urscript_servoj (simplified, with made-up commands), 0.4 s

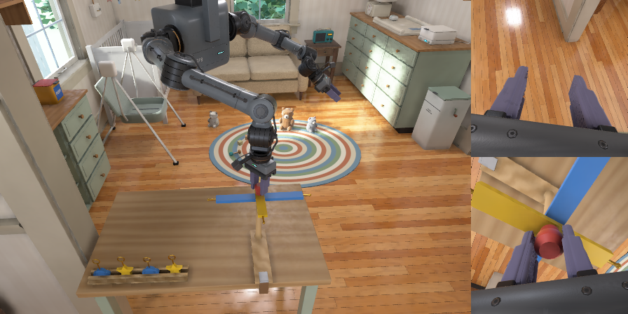R joints 94 30 -114 56 -73 15 33, 620 -334 262, 0 0 -100, -99 11 0, 33. L joints 11 66 -22 119 -40 -62 -69, 528 425 295, 70 32 -63, 41 -91 0, 52. Torso joints 527. Base. Camera 1071 -949 937, -54 60 -58, 76 65 -3
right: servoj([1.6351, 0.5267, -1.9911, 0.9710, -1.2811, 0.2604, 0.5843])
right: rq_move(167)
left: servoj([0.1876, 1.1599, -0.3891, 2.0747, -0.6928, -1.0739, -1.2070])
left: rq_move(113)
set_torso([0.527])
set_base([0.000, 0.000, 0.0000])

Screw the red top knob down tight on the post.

right: servoj([1.6308, 0.5250, -1.9779, 0.9637, -1.2926, 0.2569, 1.4134])
right: rq_move(191)
left: servoj([0.1883, 1.1590, -0.3879, 2.0745, -0.6943, -1.0739, -1.2069])
set_base([0.000, 0.000, -0.0002])
